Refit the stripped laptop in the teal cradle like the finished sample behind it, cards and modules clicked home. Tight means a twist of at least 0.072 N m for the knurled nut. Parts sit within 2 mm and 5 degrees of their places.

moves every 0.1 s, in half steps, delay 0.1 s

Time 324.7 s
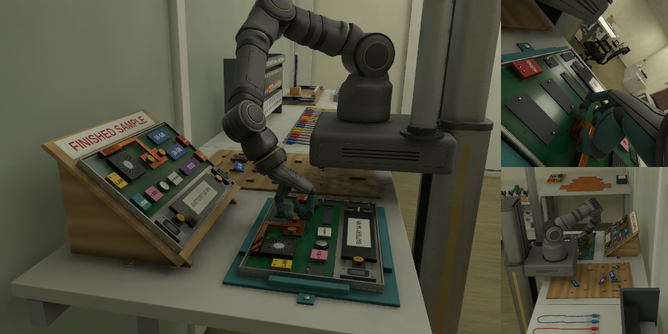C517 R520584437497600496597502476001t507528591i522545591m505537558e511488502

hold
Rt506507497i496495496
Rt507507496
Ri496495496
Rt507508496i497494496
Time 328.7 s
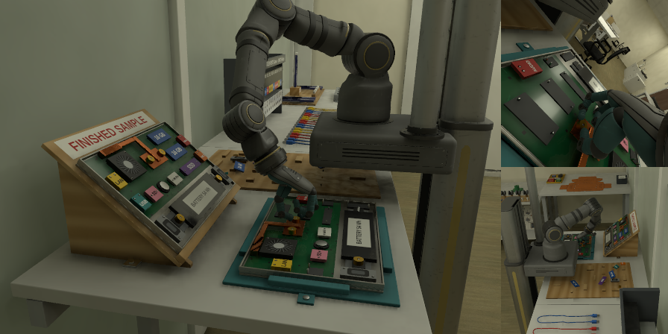C517 R520584437497600496597502476001t507527591i522545591m505537558e511488502

hold
Rt507508496i496494496
Rt507508496
Rt507508496
Ri499493496
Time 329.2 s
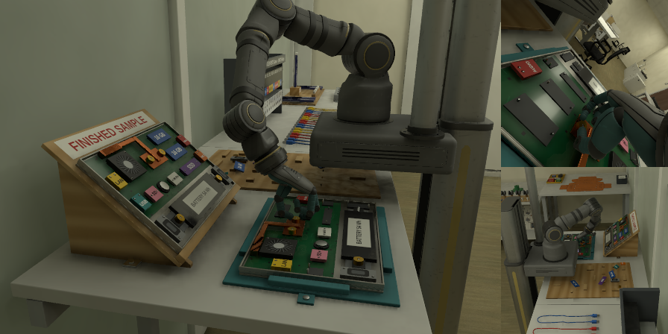C517 R521584437497600496597502476005t512526591i517548593m505537558e511488502

Rt505510496
Rt502500499i499501499
Rt502498499i500504499
Ri499505500
Rt498498500i502504500
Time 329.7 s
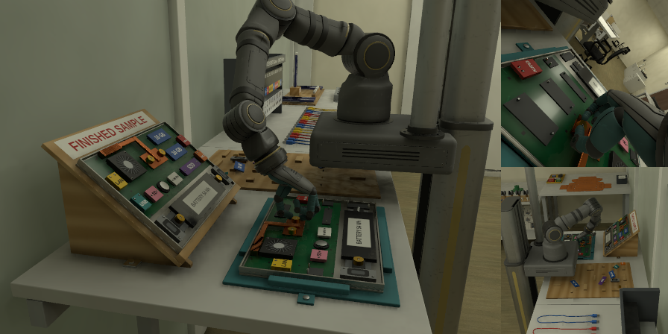C517 R521585437497600496597502476007t516524590i515551592m505537558e511488502

Rt493500500i506501500
Rt490501500i509498500
Rt491502500i508496500
Rt496504500i503495500
Rt502507499i498492498
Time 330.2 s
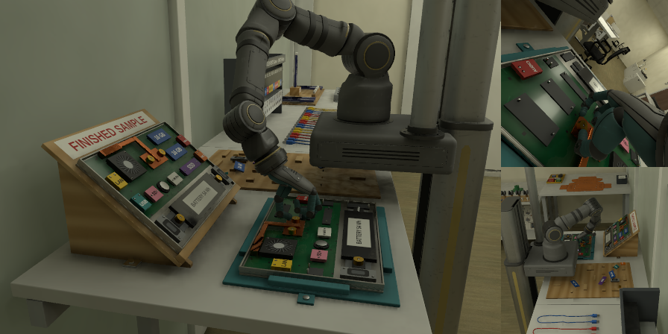C517 R521585437497600496597502476007t506525590i524551592m505537558e511488502

Rt506510498i495490496
Rt507508498i495492496
hold
Rt507507497
hold
